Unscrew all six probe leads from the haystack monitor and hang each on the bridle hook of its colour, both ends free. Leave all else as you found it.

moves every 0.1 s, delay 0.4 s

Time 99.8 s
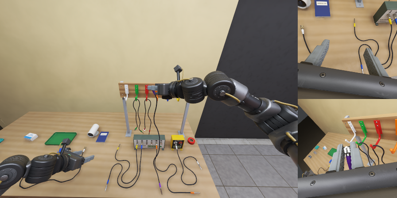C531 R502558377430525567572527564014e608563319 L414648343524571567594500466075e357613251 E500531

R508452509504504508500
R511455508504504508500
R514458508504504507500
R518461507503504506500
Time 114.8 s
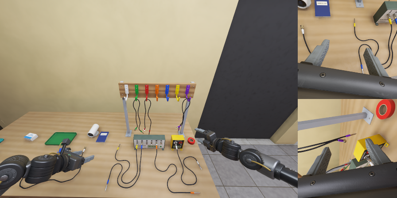C531 R582651379465545582533588466075e641600272 L414648343524571567594500467075e357613251 E500531

R446507489498489484500
R444508490498489485500e470508534
R442508492498490486500e464508537
R442508494499491486500e459508538
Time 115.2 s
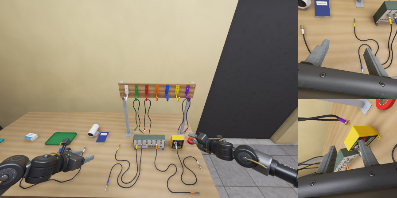C531 R569653374465555575557576471041e639600277 L414648343524570567594500467075e357613251 E500531

R441509497499492488500
R441510498499493489500
R441511499498493490500
R442510501499494490500
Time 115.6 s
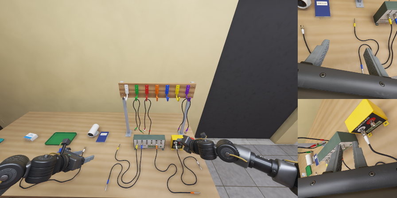C531 R548656370467564569576562479022e628603290 L414648343524571567594500467075e357613251 E500531

R443510502499494491500
R442511502499494491500
R443511504499495492500
R443511504499495492500
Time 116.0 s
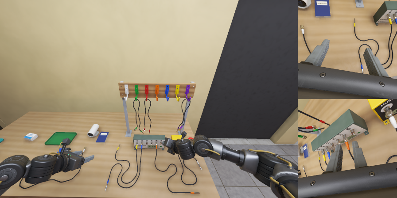C531 R525660369470570565586549486022e609607304 L414648343524571567594500467075e357613251 E500531

R443511505499495493500
R446510505499496493500
R464507504
R485503501500499498500
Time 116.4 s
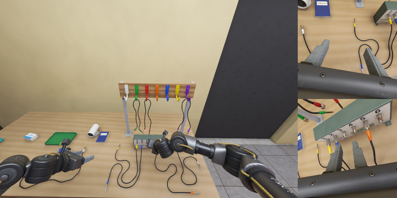C531 R502664370474575562592538493022e585609313 L414648343524571567594500467075e357613251 E500531

hold
hold
hold
hold
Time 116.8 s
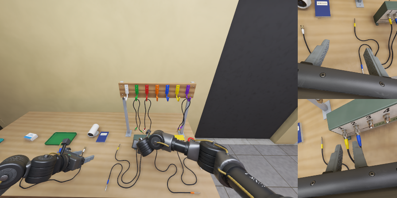C531 R482668373478578559596529497022e562608316 L414648343524571567594500467075e357613251 E500531

hold
hold
hold
hold
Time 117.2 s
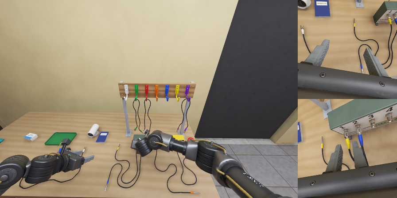C531 R481668373478577559596529498022e561608316 L414647343524571567594500467075e357613251 E500531

hold
hold
hold
hold
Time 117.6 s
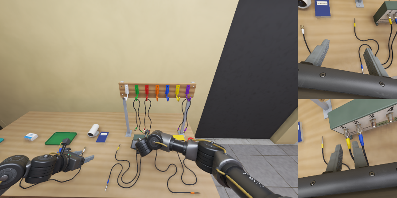C531 R482668373478577559596529498022e562608316 L414648343524570567594500466075e357613251 E500531

hold
hold
hold
hold
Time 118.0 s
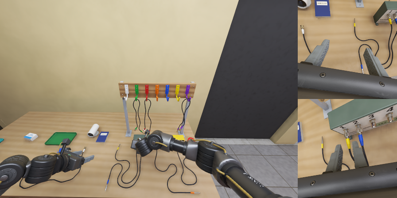C531 R482668373478577559596529498022e562608316 L414648343524570567594500467075e357613251 E500531

hold
hold
hold
hold
